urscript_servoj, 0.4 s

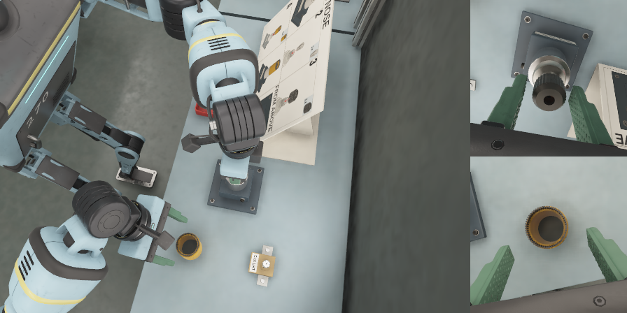R joints 96 51 -59 126 -117 97 62, 501 -225 89, 42 4 -91, 6 -100 -1, 80. L joints 124 -5 -80 52 -92 100 -114, 582 -49 137, 0 0 -100, -14 99 0, 47. Torso joints 384. Camera 653 -293 810, -11 37 -92, 95 30 0
servoj([1.6775, 0.8981, -1.0330, 2.1957, -2.0400, 1.6860, 1.0766]) # right
rq_move(70) # right
servoj([2.1596, -0.0955, -1.3984, 0.9040, -1.5997, 1.7504, -1.9942]) # left
rq_move(147) # left
set_torso([0.384])

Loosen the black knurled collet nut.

servoj([2.1625, -0.0927, -1.4047, 0.9053, -1.5905, 1.7456, -2.8269]) # left
